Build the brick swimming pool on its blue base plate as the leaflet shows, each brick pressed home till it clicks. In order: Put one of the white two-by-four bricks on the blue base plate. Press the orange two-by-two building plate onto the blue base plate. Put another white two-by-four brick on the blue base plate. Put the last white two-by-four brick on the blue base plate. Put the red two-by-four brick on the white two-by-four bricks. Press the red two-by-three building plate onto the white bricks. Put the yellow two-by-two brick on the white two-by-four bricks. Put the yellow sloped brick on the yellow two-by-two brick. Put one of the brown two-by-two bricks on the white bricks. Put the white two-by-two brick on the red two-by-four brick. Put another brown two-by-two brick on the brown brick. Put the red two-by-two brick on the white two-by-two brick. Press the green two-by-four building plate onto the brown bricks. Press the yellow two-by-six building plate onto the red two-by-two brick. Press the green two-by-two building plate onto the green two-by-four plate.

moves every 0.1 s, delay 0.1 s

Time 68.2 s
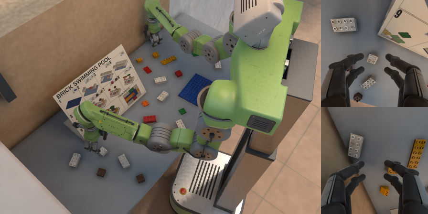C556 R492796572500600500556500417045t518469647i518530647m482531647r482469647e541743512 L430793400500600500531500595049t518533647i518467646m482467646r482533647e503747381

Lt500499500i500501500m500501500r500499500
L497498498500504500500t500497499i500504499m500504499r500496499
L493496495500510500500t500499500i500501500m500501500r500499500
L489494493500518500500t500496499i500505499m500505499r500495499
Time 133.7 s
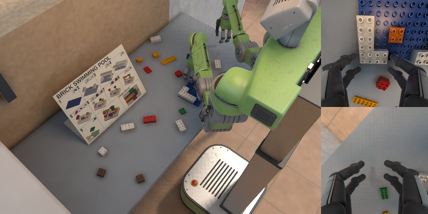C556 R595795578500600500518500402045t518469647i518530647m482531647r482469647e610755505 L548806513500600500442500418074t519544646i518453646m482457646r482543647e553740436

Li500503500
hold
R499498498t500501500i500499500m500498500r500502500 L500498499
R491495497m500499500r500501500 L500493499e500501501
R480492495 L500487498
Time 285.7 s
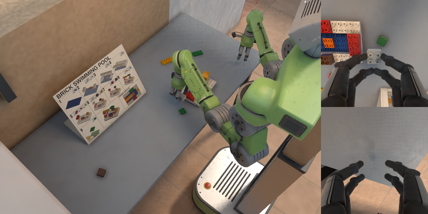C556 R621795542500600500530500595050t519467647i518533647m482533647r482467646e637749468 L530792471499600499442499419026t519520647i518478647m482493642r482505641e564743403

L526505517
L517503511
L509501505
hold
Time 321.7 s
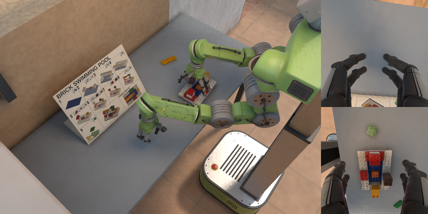C556 R544784478500600500418500558126t519425647i518573647m482573647r482427647e620737482 L489795412500600500442500418039t519527647i518472646m482473646r482527646e565747409

R509498541500509500500t500512500i500488500m500488500r500512500
R510499553500511500500t500510500i500489500m500489500r500511500
R511503559500512500500t500508499i500489499m500490499r500511499
R511506560500512500500i500489500m500489500r500511500
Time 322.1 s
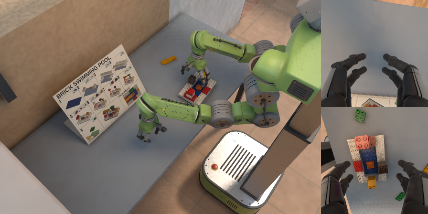C556 R548784497500600499428500569106t519439647i518561647m482561647r482440647e623738489 L489795412500600500442500418039t519527647i518472646m482473646r482527646e565747409

R511509560501513500500t500505500i500489500m500489500r500511500
R511510560501513500500t500506500i500488499m500488500r500512499
R512511560501512500500t500508500i500488496m500489496r500512495
R512512560501512500500t500508500i500488491m500489492r500512490
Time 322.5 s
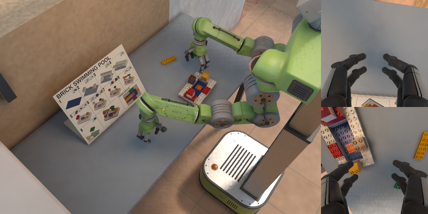C556 R552788524500600499443501582085t519446647i518547646m482547647r482454646e623740497 L489795412500600500442500418039t519527647i518472646m482473646r482527646e565747409

R511515559501513501500t500509500i500487485m500488485r500513485
R511517558501512501500t500509496i500489487m500489487r500511488
R509517550501510500500t500509492i500497493m500496493r500504493
R508516540502508500500t500509489i500497498m500496497r500503498
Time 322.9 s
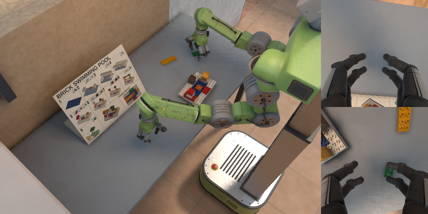C556 R557795550500600499459501591057t519458645i518531631m482532632r482470631e620741508 L489795412500600500442500418039t519527647i518472646m482473646r482527646e565747409

R506512529502506501500t500512488r500501500
R504508518501504501500t500513495i500490497m500492497r500509497
R502504508t500498501i500499499m500499499r500501500
Rt500498498i500501500
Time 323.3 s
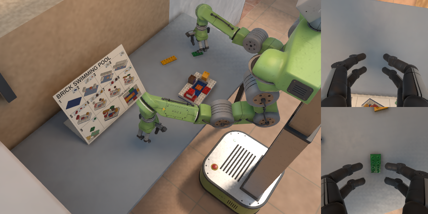C556 R559800561500600499466501594038t519472634i518526630m482527630r482474629e619742513 L489795412500600500442500418039t519527647i518472646m482473646r482527646e565747409

Rt500499496m500502501
Rt500504496m500501501r500498501
R501501500t500506498i500489496m500489496r500510496
R501509499t500501499i500501500m500501500r500499500
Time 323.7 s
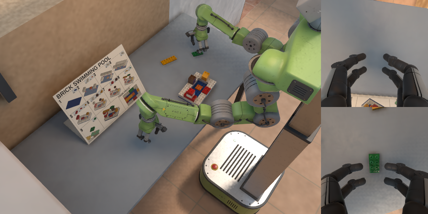C556 R559800561500600500466500594042t519470631i518529630m482529630r482472631e619743513 L489795412500600500442500418039t519527647i518472646m482473646r482527646e565747409

R501517499501501500500i500502501m500502501
R500519499
R500517499
R501516499m500501500
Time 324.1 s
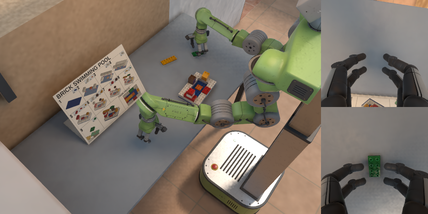C556 R559807561500600500467500594042t519471630i518528631m482528631r482472630e619746512 L489795412500600500442500418039t519527647i518472646m482473646r482527646e565747409

R502515500
R501512500
R501508500
R501504499
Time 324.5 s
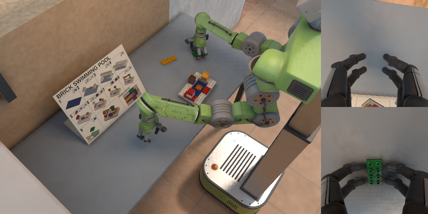C556 R559813561500600501467499594042t519471630i518528630m482529630r482471630e619748512 L489795412500600500442500418039t519527647i518472646m482473646r482527646e565747409

hold
Rt500500501r500500501
Rt500503501i500498501m500498501r500502501
Rt500509501i500492501m500492501r500508501
Rt500502500i500498500m500498500r500501500
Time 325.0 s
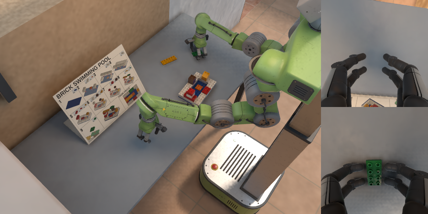C556 R559813561500600501467499594040t519472630i518528630m482528630r482472630e619748512 L489795412500600500442500418039t519527647i518472646m482473646r482527646e565747409

Rt500504499i500493498m500493498r500506498
Rt500506497i500489495m500489495r500511495
Rt500508497i500487495m500487495r500513495
hold
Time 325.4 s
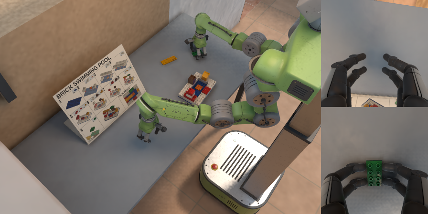C556 R559814561500600501467499594027t519478629i518521628m482521628r482479628e619748512 L489795412500600500442500418039t519527647i518472646m482473646r482527646e565747409

Rt500507498r500510497
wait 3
R502498500
R502494500
R501488500
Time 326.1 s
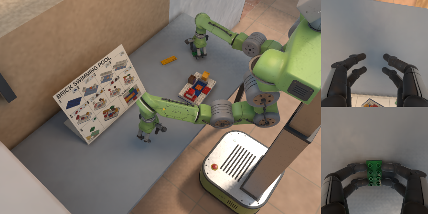C556 R559813561500600500467500594026t519479629i518521629m482521629r482479629e619748512 L489795412500600500442500418039t519527647i518472646m482473646r482527646e565747409

R500481498500499500500
R498471487500496500500
R496464475500493500500
R494463465499490500500
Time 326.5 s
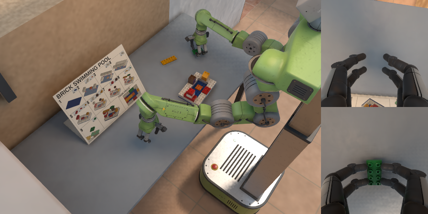C556 R558803557499600501463499593026t519479630i518521629m482521629r482479629e620744509 L489795412500600500442500418039t519527647i518472646m482473646r482527646e565747409

R492468459499488499500
R491479453499487499500
R489488449499486499500
R489493447499485499500
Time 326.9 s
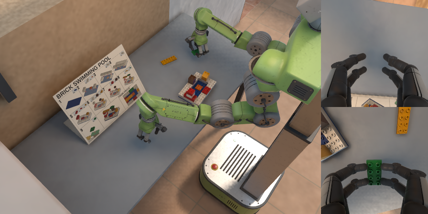C556 R554791538500600501447499585026t519479630i518521629m482521629r482479629e622740500 L489795412500600500442500418039t519527647i518472646m482473646r482527646e565747409

R490495447499484500500
R490497447499485500500
R490501448499485500500
R491506455499487500500
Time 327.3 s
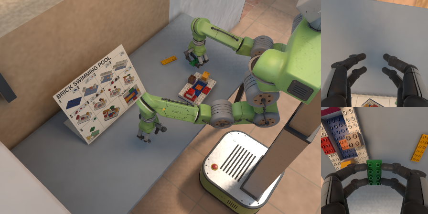C556 R549790515500600501429499570026t519479630i518521629m482521629r482479629e622739492 L489795412500600500442500418039t519527647i518472646m482473646r482527646e565747409

R493510464499490500500
R495510475499493500500
R498508485499495500500
R500504493
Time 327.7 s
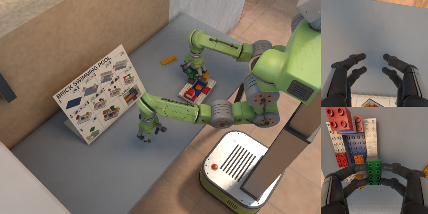C556 R545794501500600501420500559026t519479630i518521629m482521629r482479629e621741488 L489795412500600500442500418039t519527647i518472646m482473646r482527646e565747409

hold
R501499500
hold
R501500500
R501501500500499500500
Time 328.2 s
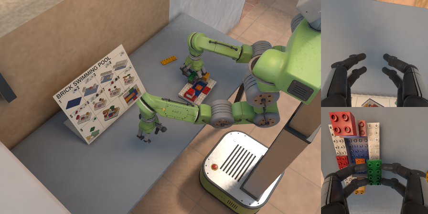C556 R545795500500600500419500558026t519479630i518521629m482521629r482479629e621741488 L489795412500600500442500418039t519527647i518472646m482473646r482527646e565747409

R501502501
hold
hold
hold
R502500499t500511494i500485493m500485494r500516491
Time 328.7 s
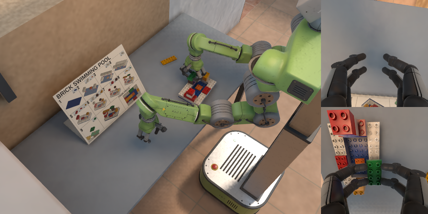C556 R545795500500600500418500558026t519479630i518521629m482521629r482479629e621741488 L489795412500600500442500418039t519527647i518472646m482473646r482527646e565747409

R502501499t500512493i500482491m500483492r500518489
R501502500r500519489
R501503500m500482491
R502504500r500518490
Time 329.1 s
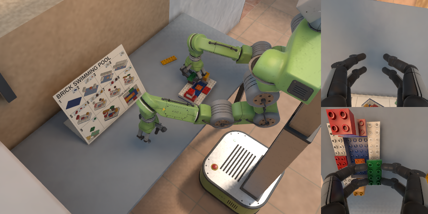C556 R545796500500600500418500558026t519479629i518521629m482521629r482479629e621742488 L489795412500600500442500418039t519527647i518472646m482473646r482527646e565747409

R502507500
R502509500500499500500
R502510500
hold
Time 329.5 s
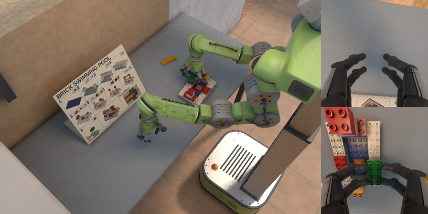C556 R545797500499600500418499557026t519479629i518521629m482521629r482479629e621743488 L489795412500600500442500418039t519527647i518472646m482473646r482527646e565747409

hold
hold
R502503500
R502500500t500509495i500485493m500485494r500515493
R501499500t500503498i500494498m500495498r500505498
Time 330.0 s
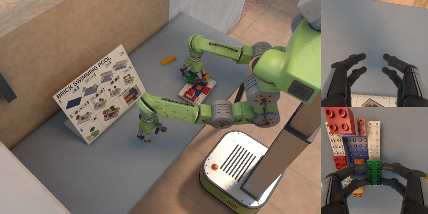C556 R545797500500600500418500557026t519479629i518521629m482521629r482479629e621742488 L489795412500600500442500418039t519527647i518472646m482473646r482527646e565747409

Rt500499500i500501500m500501500r500500499
Rr500499500
Rt500498500i500503500m500502500r500498500
Rt500497500i500503500m500503500r500497500
Rt500496500i500504500m500504500r500496500
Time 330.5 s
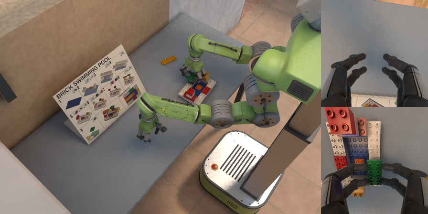C556 R545797500500600500418500557030t519477629i518523629m482522629r482478629e621742488 L489795412500600500442500418039t519527647i518472646m482473646r482527646e565747409

hold
R502499500t500497501i500503501m500503501r500497501
Rm500502501
Rm500502501r500498501
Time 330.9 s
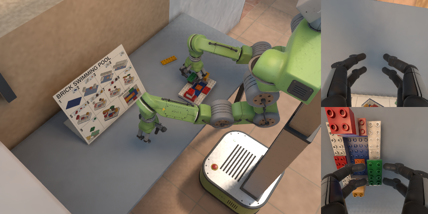C556 R545797500500600500418500557037t519473630i518527630m482526630r482474630e621742488 L489795412500600500442500418039t519527647i518472646m482473646r482527646e565747409

Rr500499501
Rr500499501
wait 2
R501493500
R501486500
R501482500i500501500
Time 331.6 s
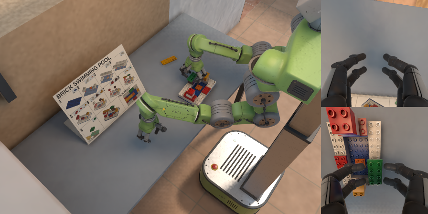C556 R545795500500600500418500557038t519473630i518527630m482527630r482473631e621741488 L489795412500600500442500418039t519527647i518472646m482473646r482527646e565747409

R500480502500498500500t500498500i500502500m500502500r500498500
R497485508500488500500
R493491516500476500500
R491496520500470500500
